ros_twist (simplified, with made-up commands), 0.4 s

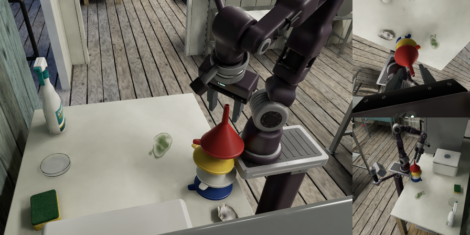R 237 16 287, -20 -33 -92, 68 -72 11, 50. Camera 487 527 692, -20 -77 -61, -97 23 3

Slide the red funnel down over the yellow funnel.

twist: {linear: {x: 0.084, y: 0.063, z: 0.096}, angular: {x: 0.00, y: -0.01, z: 0.00}}
gripper: {position: 0.110}
